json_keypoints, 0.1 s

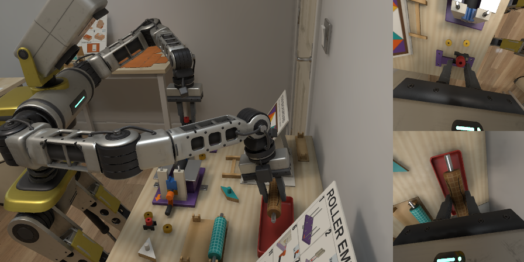R 647 -227 904, 25 -5 -97, 95 -18 25, 31. L 410 124 949, 0 0 -100, -99 14 0, 29. Base. Camera 534 -863 1456, -9 87 -49, 100 5 -8
{"right": {"points": [617.5, -220.9, 1019.6, 623.3, -222.1, 897.1, 671.7, -231.3, 910.1]}, "left": {"points": [410.2, 124.2, 1069.4, 386.0, 127.9, 949.5, 434.3, 120.9, 949.4]}, "base": [0.0, 0.0, 0.000]}

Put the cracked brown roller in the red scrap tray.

{"right": {"points": [623.9, -221.3, 991.1, 645.4, -225.1, 872.7, 664.4, -228.7, 878.0]}, "left": {"points": [409.9, 124.1, 1069.6, 399.3, 125.8, 949.6, 420.5, 122.7, 949.6]}, "base": [-0.1, 0.0, 0.000]}
